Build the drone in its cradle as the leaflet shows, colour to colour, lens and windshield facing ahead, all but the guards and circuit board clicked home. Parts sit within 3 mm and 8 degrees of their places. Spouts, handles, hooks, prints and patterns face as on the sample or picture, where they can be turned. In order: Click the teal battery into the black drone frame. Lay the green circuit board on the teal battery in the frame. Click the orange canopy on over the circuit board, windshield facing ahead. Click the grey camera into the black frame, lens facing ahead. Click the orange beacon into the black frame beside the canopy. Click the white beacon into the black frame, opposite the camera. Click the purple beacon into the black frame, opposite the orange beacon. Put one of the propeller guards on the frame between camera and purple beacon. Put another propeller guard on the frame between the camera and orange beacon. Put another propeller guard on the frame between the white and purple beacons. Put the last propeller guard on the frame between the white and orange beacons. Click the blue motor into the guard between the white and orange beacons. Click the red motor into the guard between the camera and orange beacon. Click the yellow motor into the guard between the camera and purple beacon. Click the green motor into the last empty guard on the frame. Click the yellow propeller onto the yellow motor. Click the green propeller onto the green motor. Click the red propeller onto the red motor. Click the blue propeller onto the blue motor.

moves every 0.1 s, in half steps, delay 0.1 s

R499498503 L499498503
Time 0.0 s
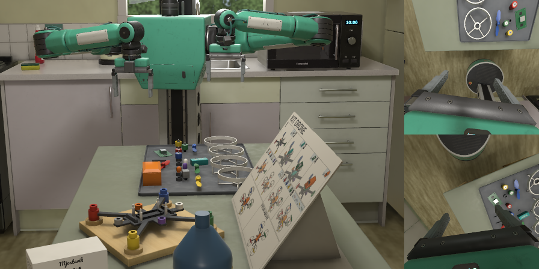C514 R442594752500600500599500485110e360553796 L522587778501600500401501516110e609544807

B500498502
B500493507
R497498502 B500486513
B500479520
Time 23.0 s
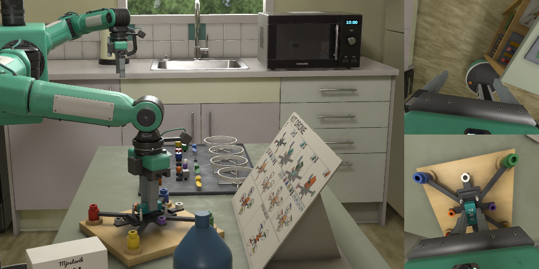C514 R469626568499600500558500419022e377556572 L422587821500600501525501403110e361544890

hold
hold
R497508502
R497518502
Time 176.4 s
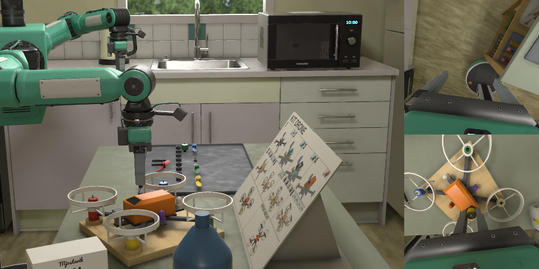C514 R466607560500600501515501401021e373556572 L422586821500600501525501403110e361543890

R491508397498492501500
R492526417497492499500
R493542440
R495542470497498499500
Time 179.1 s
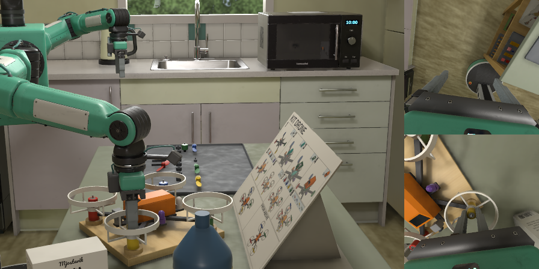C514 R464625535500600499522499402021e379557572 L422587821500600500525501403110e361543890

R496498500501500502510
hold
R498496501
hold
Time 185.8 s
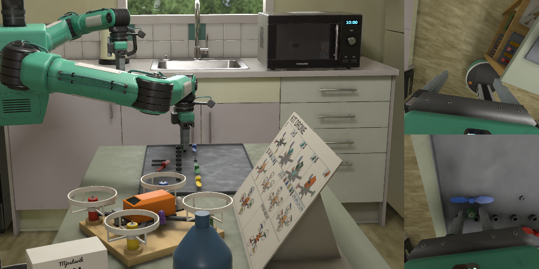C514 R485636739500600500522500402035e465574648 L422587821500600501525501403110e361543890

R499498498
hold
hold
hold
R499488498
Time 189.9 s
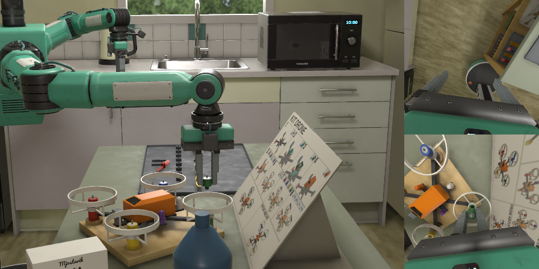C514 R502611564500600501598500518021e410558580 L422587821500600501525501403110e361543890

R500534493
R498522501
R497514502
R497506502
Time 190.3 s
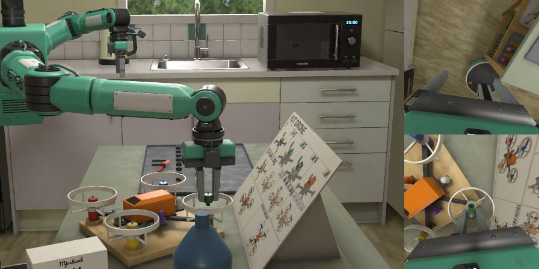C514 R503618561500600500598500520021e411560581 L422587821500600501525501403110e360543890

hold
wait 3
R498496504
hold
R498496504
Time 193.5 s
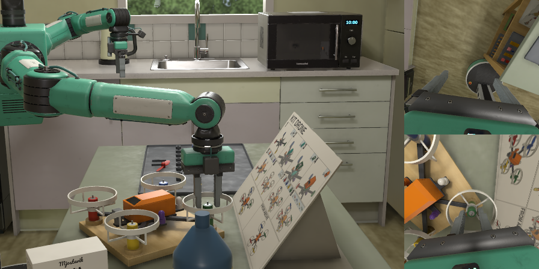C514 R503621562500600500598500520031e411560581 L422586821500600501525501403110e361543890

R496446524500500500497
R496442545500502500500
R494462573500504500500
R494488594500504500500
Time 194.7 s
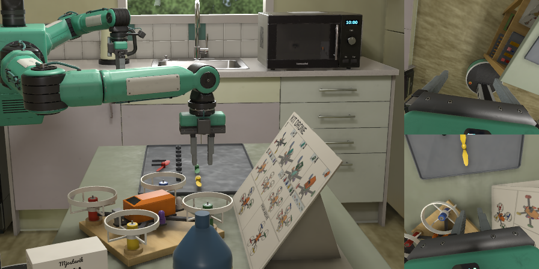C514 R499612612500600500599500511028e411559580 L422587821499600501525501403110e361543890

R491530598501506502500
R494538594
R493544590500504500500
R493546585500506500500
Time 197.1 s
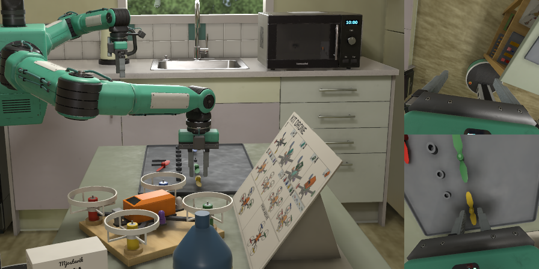C514 R497633650500600500600500504028e427565590 L422587821500600501525501403110e361543890

R497512499
R498504501
hold
hold
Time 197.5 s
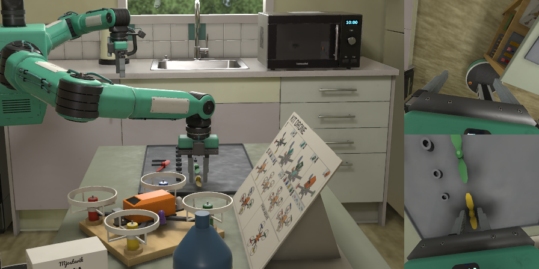C514 R497637650500600500600500504028e427566590 L422587821500600501525501403110e361543890

R499498498501500497472
hold
R497498499500500500500
hold
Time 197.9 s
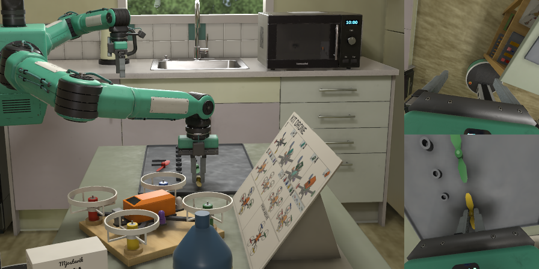C514 R497637650501600500600499504012e427566590 L422587821500600501525501403110e361543890

hold
hold
R498478501
R498456497500498500500
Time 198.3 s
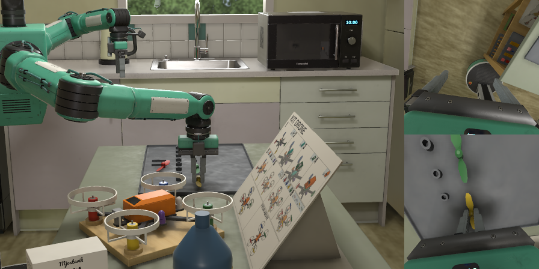C514 R497637650500600500600500504011e427566590 L422587821500600501525501403110e361543890

R493436481500494500500
R486426459500492500500
R479430433500488500500
R471444414500486500500
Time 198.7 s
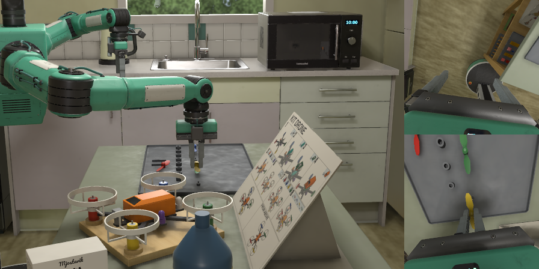C514 R495623644501600500600499509011e423562587 L422587821500600501525501403110e361543890

R469456403500486500500
R469464399500486500500
R468470397500486500500
R468476397498488501500
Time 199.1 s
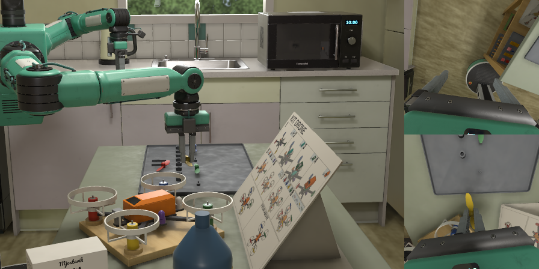C514 R489614623501600501598499520011e408559579 L422587821500600501525501403110e360543890

R467482396498488501500
R468486394500486500500
R468490394500486500500
R467494396500486500500
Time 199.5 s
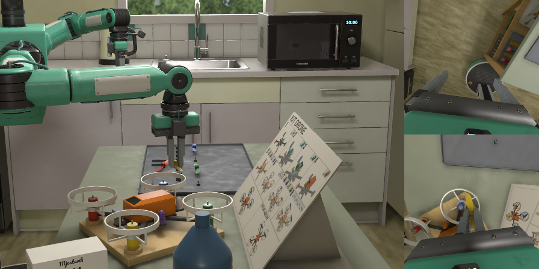C514 R483611603500600500596500529011e394557575 L422587821500600501525501403110e361543890

R466496394500486500500e456500490
R466496394498486501500e461504491
R467496396498486501500e468502494
R467494396499486498500e472498497
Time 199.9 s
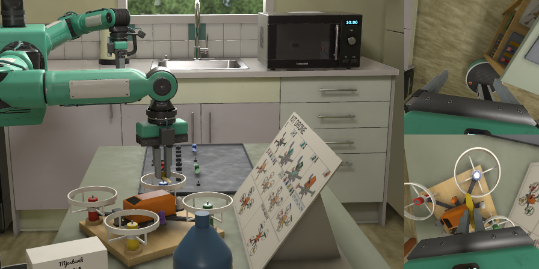C514 R476610577500600501592500540011e383557573 L422586821500600501525501403110e361544890

R467494396499486498500e477498498
R467492396498486501500e487500499
R467492396498486501500
R468496397499488498500
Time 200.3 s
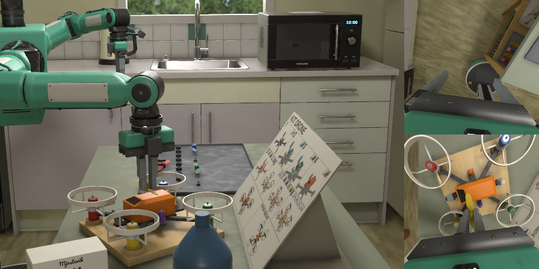C514 R469610553500600501587500549011e378557572 L422587821500600501525501403110e361543890

R472506411499488498500
R477516430498490501500
R486524459498492501500
R493524485
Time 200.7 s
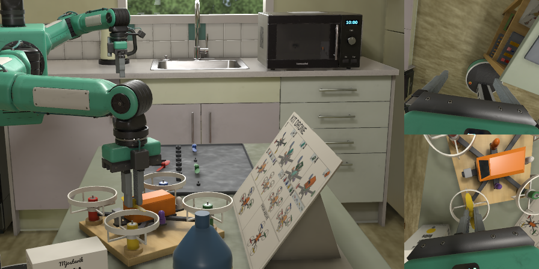C514 R464612535500600501583500556011e378556572 L422586821500600501525501403110e361543890

R497514499
hold
hold
hold
hold
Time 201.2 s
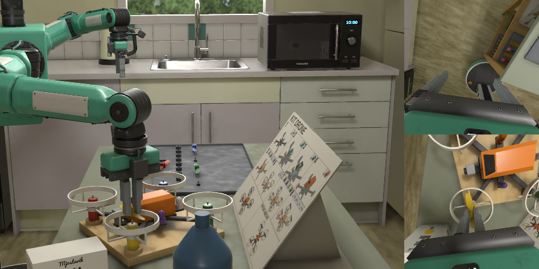C514 R464615535500600500582500557011e378556572 L422587821500600501525501403110e361543890

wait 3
R498504504500498500500
R497512502
R497518502
R498518501
R497522502
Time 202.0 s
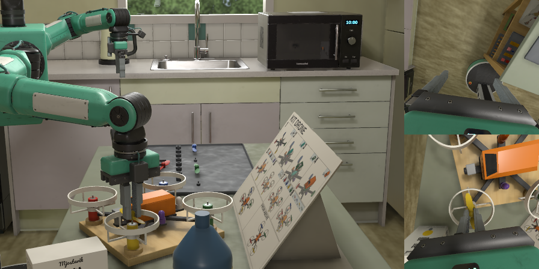C514 R464618535500600500582500558011e379556572 L422587821500600501525501403110e361543890

R498522501499500498500
R497518502
hold
hold
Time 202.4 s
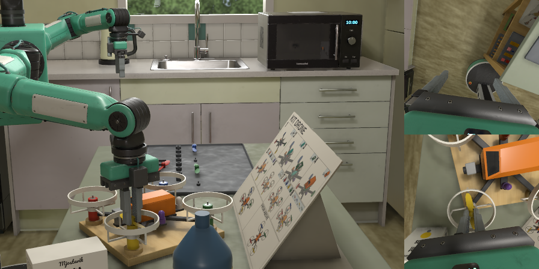C514 R464620535501600499582499558011e378556572 L422587821500600500525501403110e361543890

hold
R497508502
R497498502501500502510
hold
R497496502
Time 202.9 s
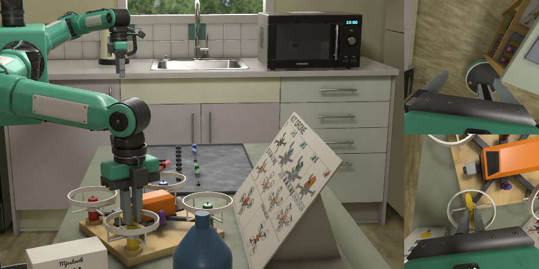C514 R464620535500600500582500558015e378556572 L422587821499600501525501403110e361543890

hold
R498492501
R499482503e503508498
R500466507500500500507
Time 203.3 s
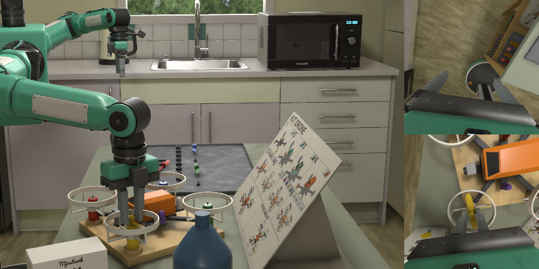C514 R464620535500600500582500558021e378556572 L422586821500600501525501403110e361543890

R506450527500504500500
R510444553500508500500
R517462582500510500500
R521484600500510500500
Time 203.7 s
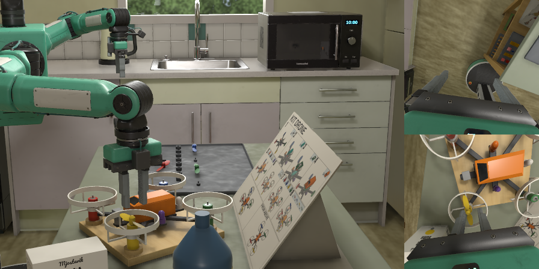C514 R465611541500600500583500555028e377556572 L422586821500600501525501403110e361543890

R522498609500510500500
R522502609502512499500e509506499
R522504609502512499500
R523502611500512500500
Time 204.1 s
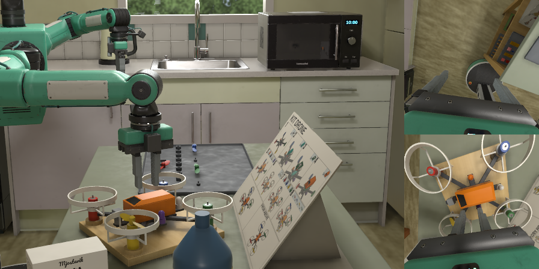C514 R470610563500600500588500548028e377556572 L422587821499600501525501403110e361543890

R523502611501512502500
R523500611503512501500
R523500611502512499500
R522500609500512500500
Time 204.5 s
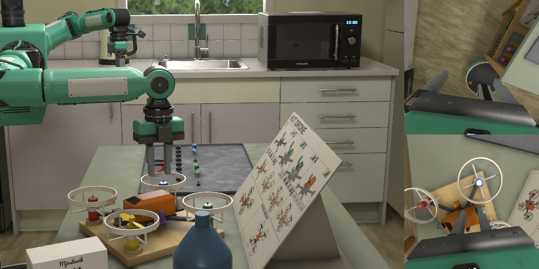C514 R475610587500600500592500540028e383556572 L422587821499600501525501403110e361543890

R522498609500512500500
R523498611502510499500
R522500609502510499500
R524504608500512500500
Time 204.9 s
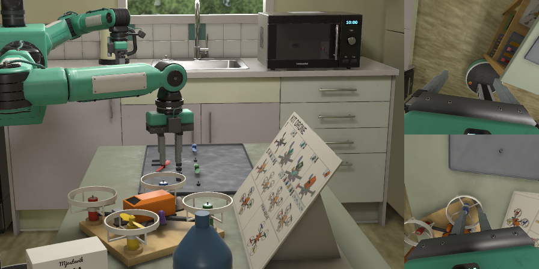C514 R480610611500600500595500532028e394557575 L422587821500600501525501403110e361543890

R524508608500512500500
R522514609500512500500e577506527
R521520608502512499500e578504533
R522526605502512499500e576506537
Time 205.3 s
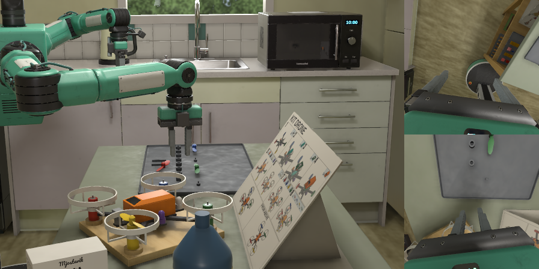C514 R485613634500600500597500523028e409559580 L422586821500600501525501403110e361543890

R521532603500512500500e581512546
R521536603500512500500
R521540600502510499500
R519542597502510499500
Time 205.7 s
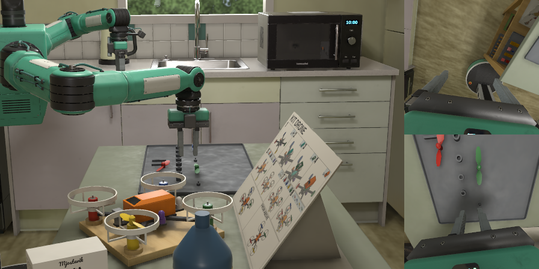C514 R490619654500600500599500515028e426561589 L422587821500600501525501403110e361543890

R517538586499510498500
R514532574499508498500
R510522553502506499500
R505514535502504499500
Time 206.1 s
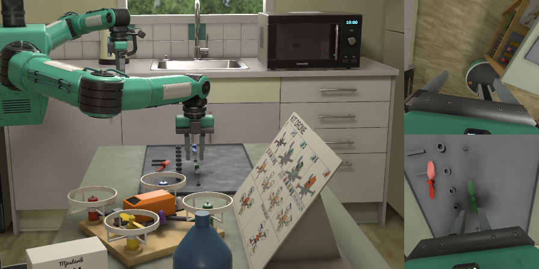C514 R494628676500600499600500507028e439566601 L422587821500600501525501403110e361543890

R502506515
hold
R499498498500500500500
hold
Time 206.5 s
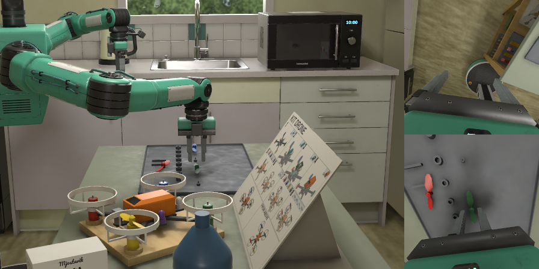C514 R495631680500600500600500505028e442567604 L422587821500600501525501403110e360543890

R498498501
R497504499
R499512498
R499522498
R497526499
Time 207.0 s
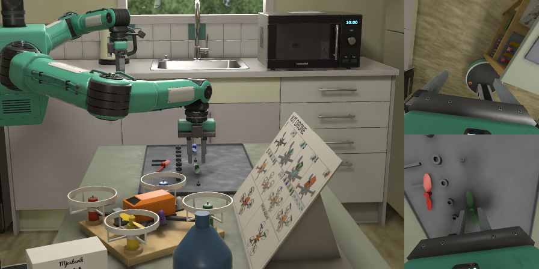C514 R495632680500600500600500505028e442568604 L422587821500600501525501403110e360543890

R497520499
R497512499
hold
hold
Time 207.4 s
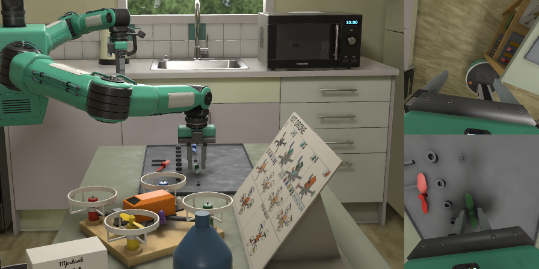C514 R495637680500600500600500505028e442569604 L422587821500600501525501403110e360543890

R500498500500502500472
hold
hold
R497498499
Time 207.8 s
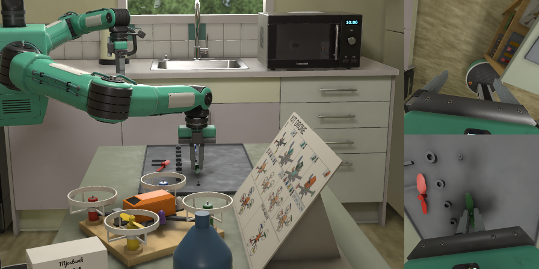C514 R495637680500600500600500504012e442569604 L422587821500600501525501403110e360543890

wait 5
R499500498
hold
hold
R497480499e504486502
R497458495500498500500
R499434479500494500500
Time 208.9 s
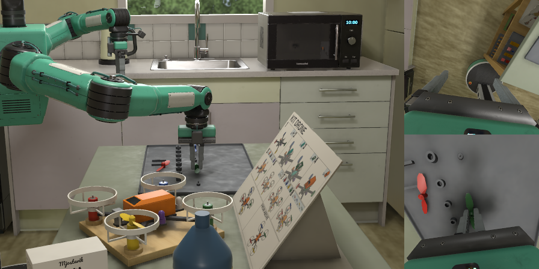C514 R495636680500600500600500504011e442568604 L422587821500600501525501403110e360543890

R502422458500492500500
R504428431500490500500
R502444411500486500500
R503454401500486500500
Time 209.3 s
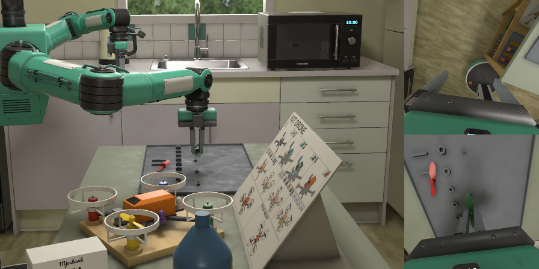C514 R496621671500600500599500510011e437563598 L422587821500600501525501403110e360543890

R504460395500486500500
R503468394500486500500
R503474394500486500500
R505480392500486500500
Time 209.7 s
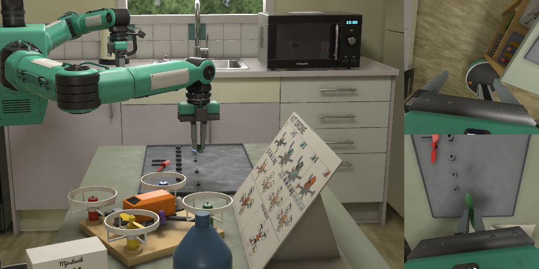C514 R497613649500600500598500521011e425560589 L422587821500600501525501403110e360543890

R505484392500486500500
R504490391498486501500
R504494391497486499500
R504496391499486498500
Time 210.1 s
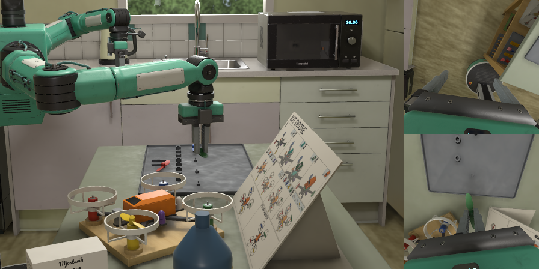C514 R499610625500600501595500531011e416559583 L422587821500600501525501403110e360543890

R503496389500486500500
R503496389500486500500
R502496392499486498500
R503494394499488498500
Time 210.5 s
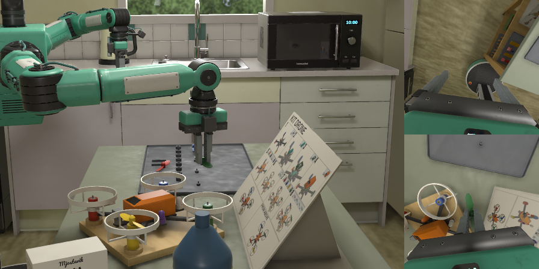C514 R500609601500600501591500541011e409559580 L422587821500600501525501403110e361543890

R505492392497488499500e499494498
R504494391497486499500e508494502
R504498395498486501500e512498504
R502510411500488500500e516504506
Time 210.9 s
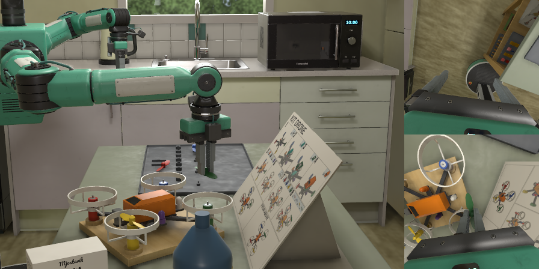C514 R502608580500600500587500549011e408558579 L422586821500600501525501403110e361543890

R501522431499490498500e516504506
R500528460497492499500e512504504
R499526487
R500514500499498498500
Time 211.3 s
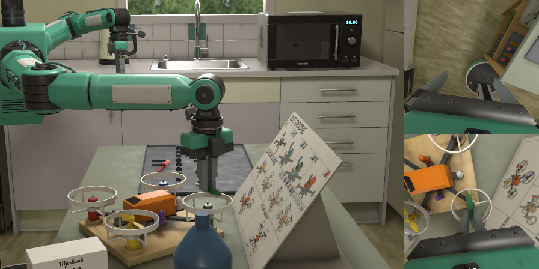C514 R502612562500600501583499556011e411559581 L422586821500600501525501403110e361543890

hold
R497496502500500500500
hold
R499498503
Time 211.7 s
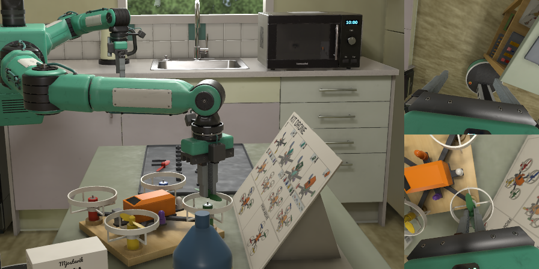C514 R503615561500600500582500557011e411559581 L422586821500600501525501403110e360543890

R498504501
R497508502
R497506502
R497500502
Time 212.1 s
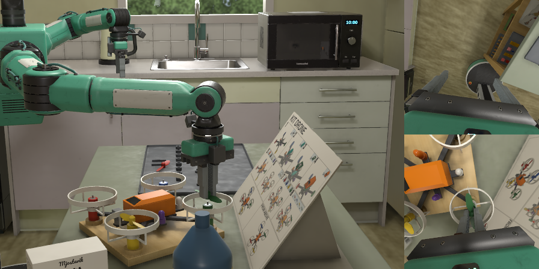C514 R503616562500600500582500557011e411559581 L422587821500600501525501403110e361543890

hold
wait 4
R498496504
hold
hold
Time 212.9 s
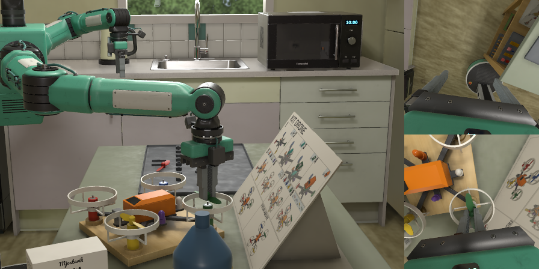C514 R502617562500600500582500557011e411559581 L422587821500600501525501403110e361543890

R498496501
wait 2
R498498501
R498504501
R497512502
R497518502
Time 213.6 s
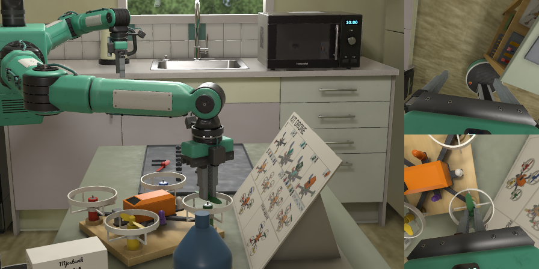C514 R503617562500600500582500557011e411559581 L422587821500600501525501403110e361543890

R497522499
R498518501
R498518501
hold
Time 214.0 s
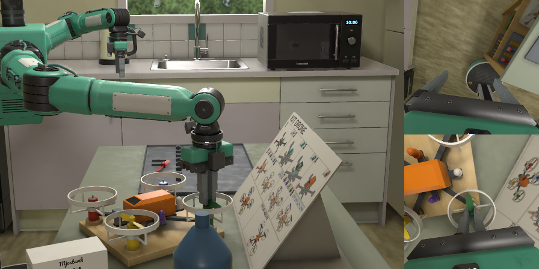C514 R503620562501600500582499557011e411560581 L422587821500600501525501403110e361543890

R497518499501498502500
hold
hold
R497508499
R498498501501500502510
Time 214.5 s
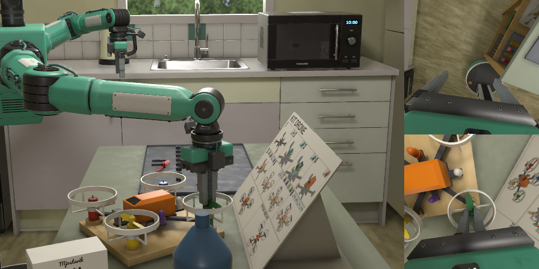C514 R503620562501600500582500558011e411560581 L422587821500600500525501403110e361543890

hold
R497496502
hold
R496490500
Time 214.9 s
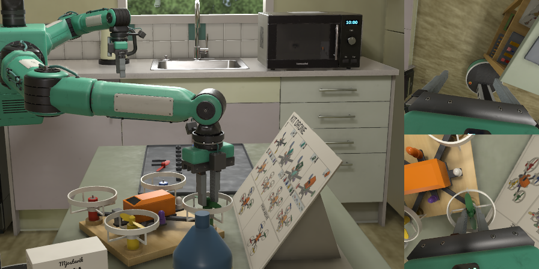C514 R503620562500600500582500558021e411560581 L422587821499600501525501403110e361543890

R498482501
R499468506500502500503
R493452526500506500500
R486444552500512500500
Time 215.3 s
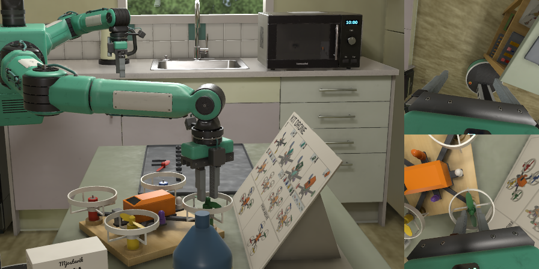C514 R503617562500600500582500557024e411560581 L422586821500600501525501403110e361543890

R478460581500518500500
R472484601500520500500
R472498608500520500500
R472504608500520500500
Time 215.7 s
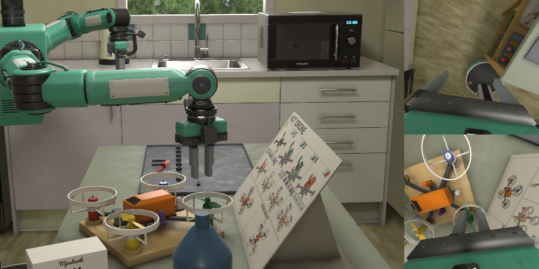C514 R498609578500600500588500547024e405558578 L422586821500600501525501403110e360543890

R473504610500520500500
R471502611503520501500
R471502611503520501500
R473502610500520500500
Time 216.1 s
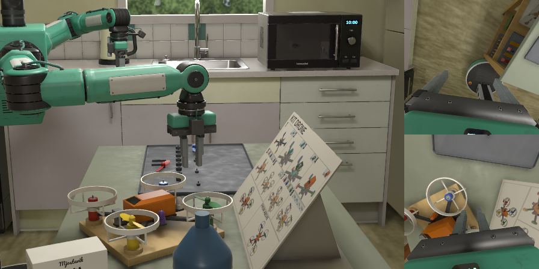C514 R492610601500600499594500533024e402558577 L422587821499600501525501403110e361543890

R473500610500520500500
R473500610503520501500
R473500610503520501500e532498513 Le500500500
R471502611500520500500
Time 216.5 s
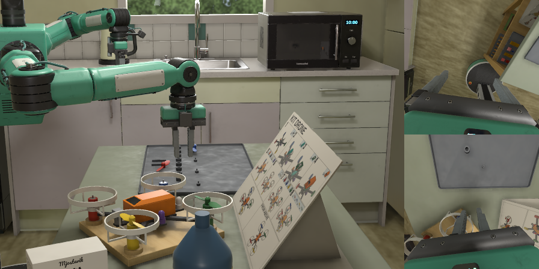C514 R487610625500600500598500519024e405559578 L422587821499600501525501403110e361543890

R472504608500520500500
R471514606501520502500
R472520605503522501500
R472524605502522499500
